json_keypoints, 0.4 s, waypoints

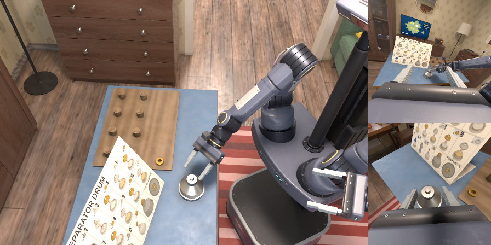R 521 -38 117, 74 26 -62, 34 -94 1, 64. L 325 286 392, 69 -70 -19, -68 -71 19, 84. Base. Camera 816 534 1213, -25 -57 -78, -91 41 0
{"right": {"points": [432.8, -69.2, 192.2, 507.1, 1.5, 117.1, 535.4, -77.9, 117.6]}, "left": {"points": [242.7, 370.5, 414.3, 289.8, 249.2, 401.3, 360.4, 323.5, 382.0]}, "base": [0.0, 0.0, 0.000]}

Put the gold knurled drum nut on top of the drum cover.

{"right": {"points": [456.3, -129.0, 196.1, 542.8, -74.8, 122.8, 557.0, -147.7, 123.4]}, "left": {"points": [307.4, 364.7, 401.4, 342.8, 249.2, 365.9, 395.4, 298.3, 340.5]}}
